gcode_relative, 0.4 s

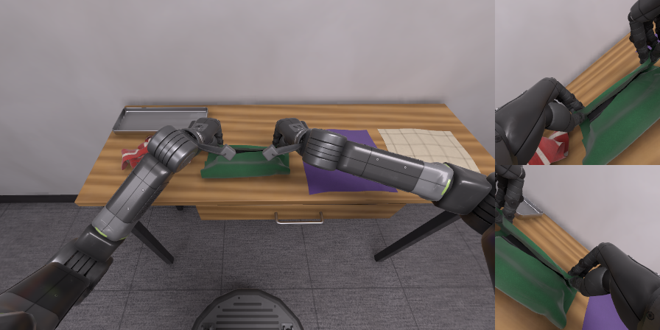R 529 -91 903, 29 12 -95, 93 20 31, 0, tips 15 42 124, 25 50 126, 5 53 125, -13 48 121, -28 49 109. L 524 86 908, 29 -12 -95, -93 19 -31, 0, tips 14 -41 124, 22 -51 126, 5 -52 124, -12 -47 122, -28 -49 109. Base. Head 0 50. Camera 88 0 1378, 61 0 -79, 0 -100 0

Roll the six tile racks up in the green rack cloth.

T1 G91 G1 X-13.7 Y-0.5 Z-11.7 A0.5 B-2.9 C0.1 S0.0
T2 G91 G1 X-15.6 Y-0.1 Z-12.3 A-0.8 B-3.0 C0.3 S0.3
